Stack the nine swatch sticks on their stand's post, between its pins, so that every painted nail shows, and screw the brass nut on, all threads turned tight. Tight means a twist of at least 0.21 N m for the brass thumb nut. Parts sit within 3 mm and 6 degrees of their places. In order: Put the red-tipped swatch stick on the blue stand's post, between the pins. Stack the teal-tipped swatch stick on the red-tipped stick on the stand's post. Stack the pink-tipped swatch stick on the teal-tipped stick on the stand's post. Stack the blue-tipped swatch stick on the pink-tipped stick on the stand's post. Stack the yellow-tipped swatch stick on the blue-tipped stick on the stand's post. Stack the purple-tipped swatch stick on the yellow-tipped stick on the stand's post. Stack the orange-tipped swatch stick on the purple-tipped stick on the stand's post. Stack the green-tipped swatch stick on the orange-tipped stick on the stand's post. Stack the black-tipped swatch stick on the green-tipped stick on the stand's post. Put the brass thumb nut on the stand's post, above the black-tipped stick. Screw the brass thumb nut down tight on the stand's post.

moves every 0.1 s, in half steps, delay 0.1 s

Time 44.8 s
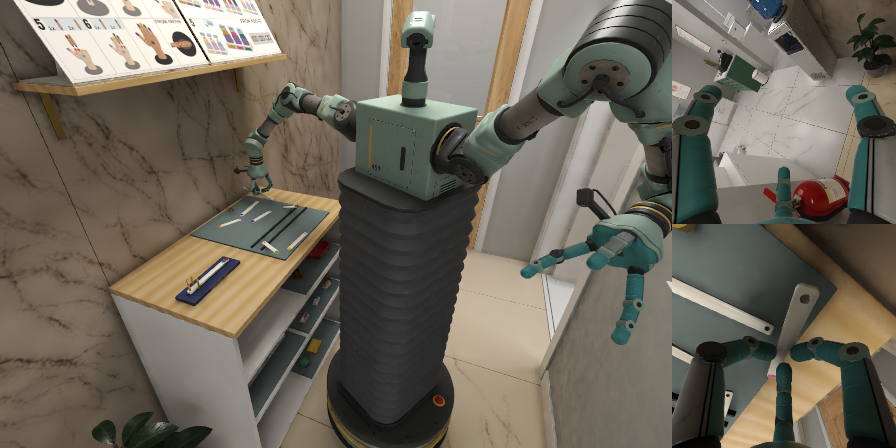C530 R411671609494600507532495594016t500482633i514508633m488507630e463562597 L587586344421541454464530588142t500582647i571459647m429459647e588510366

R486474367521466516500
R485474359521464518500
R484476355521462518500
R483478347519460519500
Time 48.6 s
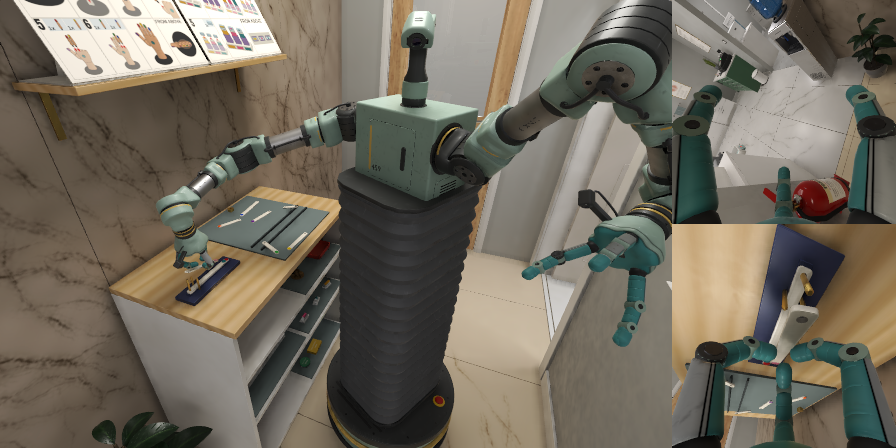C530 R393665467501596527417486554016t500483632i513509633m488507630e426592512 L588587343421541454464530588142t500582647i571459647m429459647e588510366

R501460510496502508500
R505454519492508518500
R509456548482522532500e494484602
R515468577475540543500e505492643
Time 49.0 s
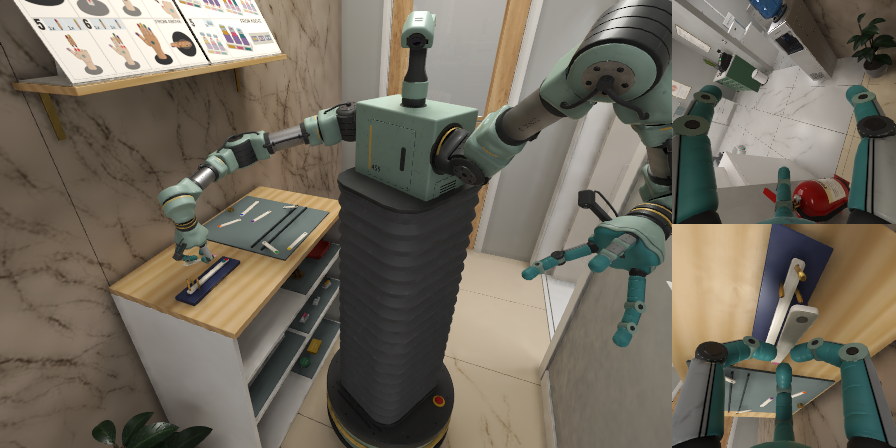C530 R393658469494597523421481558016t500483632i513509633m488507630e425589521 L588587343421541454464530588142t500582647i571459647m429459647e588510366

R520486616468560548500
R524502638463576545500
R526516654463586534500
R525524657463590522500
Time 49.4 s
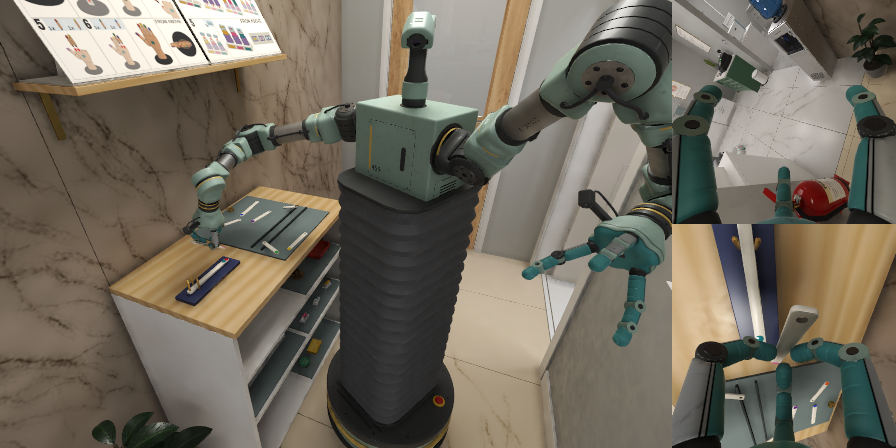C530 R397658494473596509462481591016t500483632i513509633m488507630e430590552 L588586344421541454464530588142t500582647i571459647m429459647e588510366

R523532658467592508500
R520536656468594494500
R519540646472590482500
R514544633477580472500i498495497
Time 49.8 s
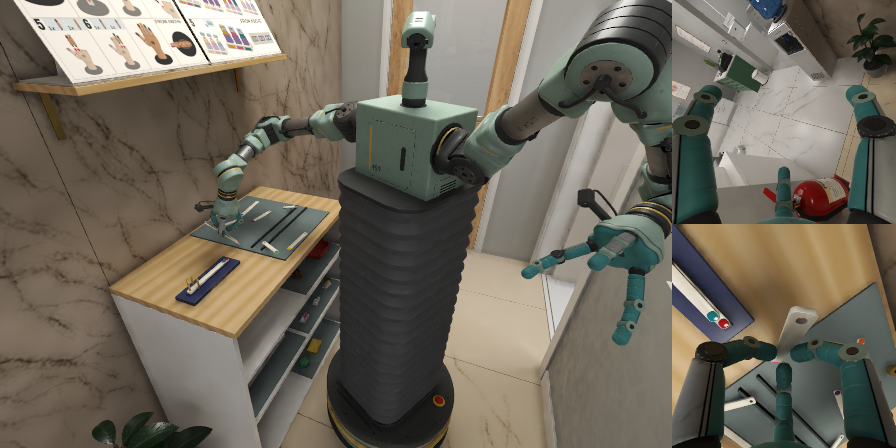C530 R400665520480598505515498599016t500483632i513509633m488507630e442587575 L587586344421541454464530588142t500582647i571459647m429459647e588510366

R511546602482562466500
R507548572486544467500
R503542539491524476500
R502532518
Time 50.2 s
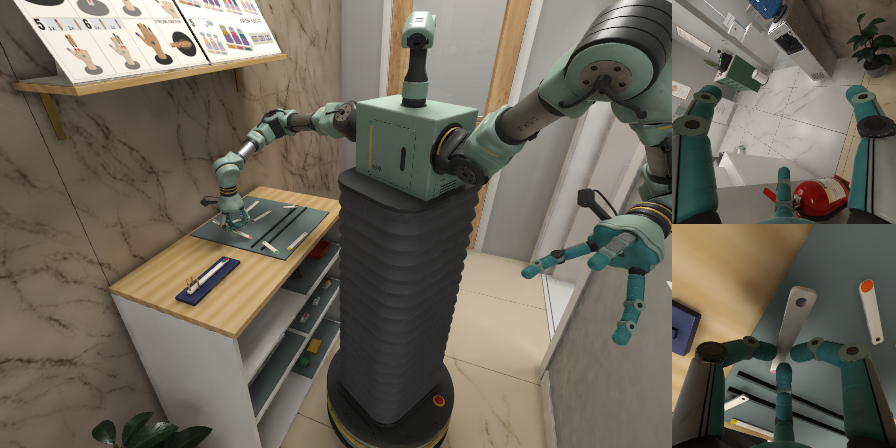C530 R401673532499600500539501592016t500482632i513509632m488507630e445585580 L587586344421541454464530588142t500582647i571459647m429459647e588510366

R504520505
R504512501
R502512499500500500500
R503520501
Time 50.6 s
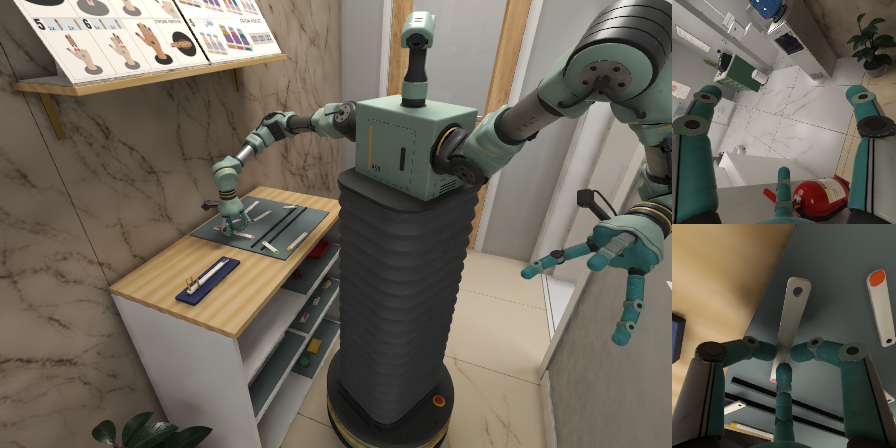C530 R402676532500600500540500592016t500482632i513509632m488507630e445587579 L587586344421541454464530588142t500582647i571459647m429459647e588510366

R503526501
R503528501
R502522499
R502514499i498497499
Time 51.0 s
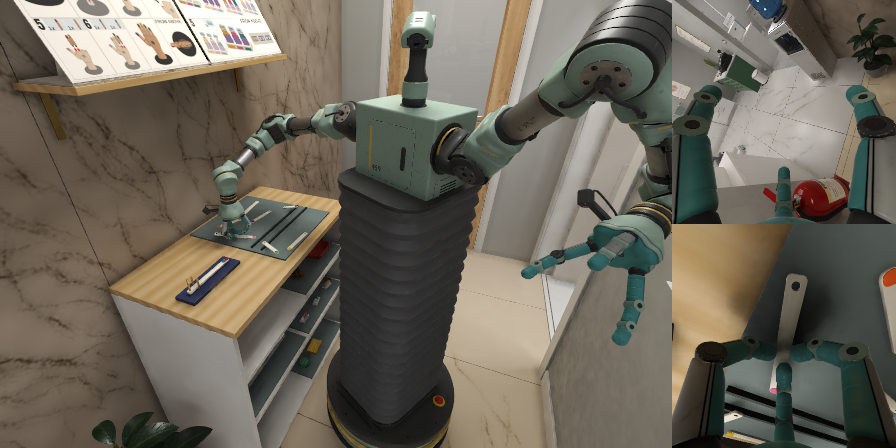C530 R402681532500600500540500592016t500482632i513509632m488507630e445589578 L587586344421541454464530588142t500582647i571459647m429459647e588510366

Rt500501500i499499500
Rt500499500i501500500m499500500
Rt500497500i502501500m498501500
Rt500496500i503502500m496502500
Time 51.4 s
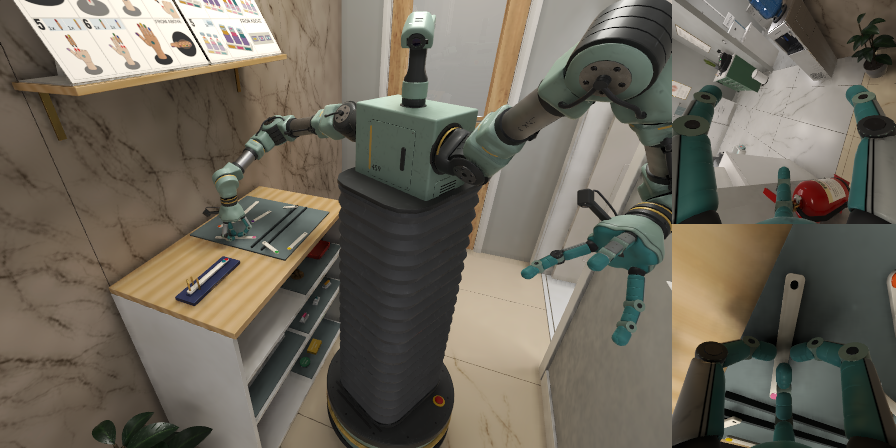C530 R402682532500600500540500592017t500481632i514509632m487507630e445590577 L587586344421541454464530588142t500582647i571459647m429459647e588510366

Rt500495500i506503500m495503501
Rm495503502
Rm496503502
hold
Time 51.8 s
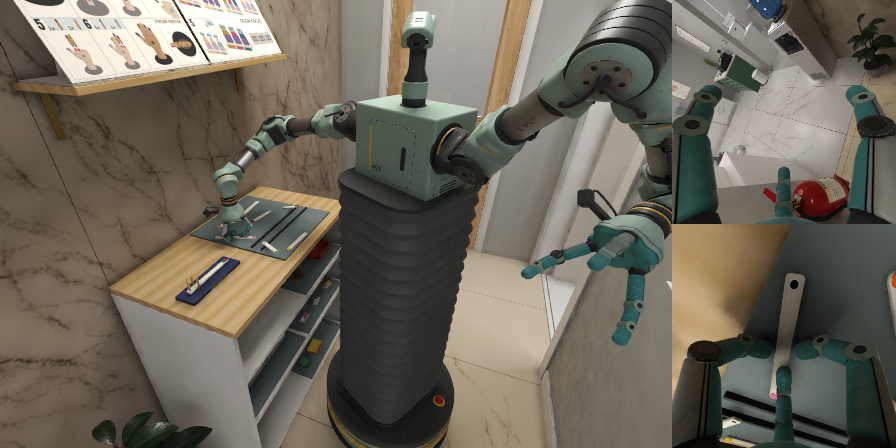C530 R402682532500600500540500592029t500476632i520512632m481511632e445590577 L587586344421541454464530588142t500582647i571459647m429459647e588510366

Rm498502501
R501496502i501500500m497501501
R501492502
R501486502m498501501
R503478501
R503472501
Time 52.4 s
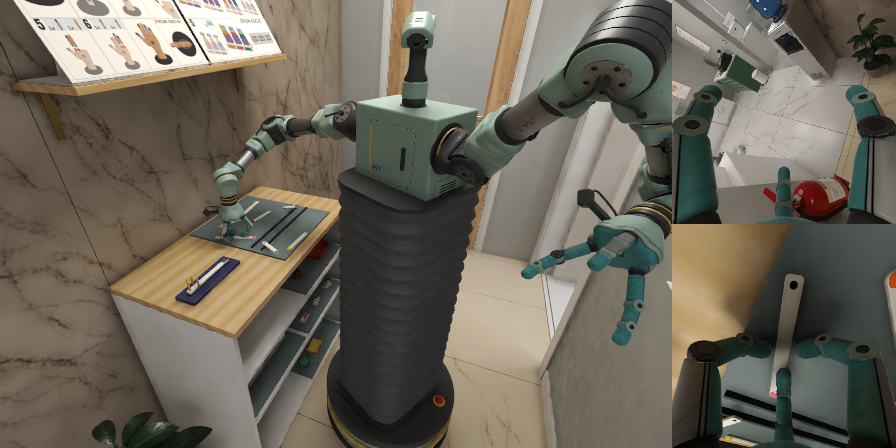C530 R402680532500600500540500592032t500476632i520512633m479512633e445589578 L587586344421541454464530588142t500582647i571459647m429459647e588510366

R503472501m501500500
R502476499
R502484499
hold
